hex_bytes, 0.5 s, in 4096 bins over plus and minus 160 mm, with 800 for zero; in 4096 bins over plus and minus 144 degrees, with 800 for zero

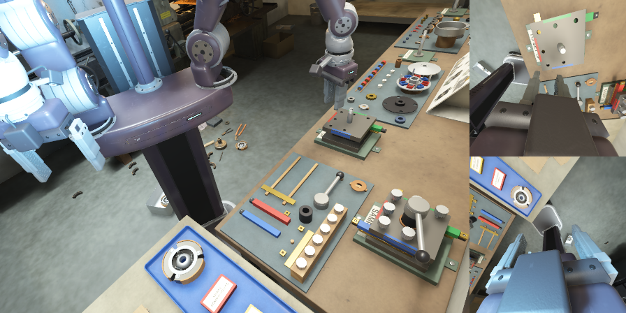R -350 283 339, 0 100 0, -99 0 -12, 94. L 223 448 684, 0 100 1, 44 1 -90, 32. Base. Camera 613, -11 67 74, 99 16 0

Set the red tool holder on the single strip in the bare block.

8008008008008008000001D5A6590080580496BA86800800800
